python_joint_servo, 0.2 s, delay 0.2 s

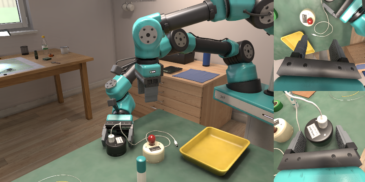R joints -6 73 50 70 37 70, 869 29 27, 50 79 -36, 84 -54 -1, 80. L joints -19 56 57 -19 75 -166, 777 85 205, 0 -2 -100, -19 -98 2, 59. Camera 1104 666 474, -42 -83 -36, -89 46 -3
right.servo_j([-0.102, 1.266, 0.875, 1.217, 0.646, 1.229])
right.gripper.move(0.080)
left.servo_j([-0.325, 0.970, 0.988, -0.327, 1.308, -2.898])
left.gripper.move(0.059)

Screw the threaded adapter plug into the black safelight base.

right.servo_j([-0.075, 1.204, 0.973, 1.257, 0.655, 1.160])
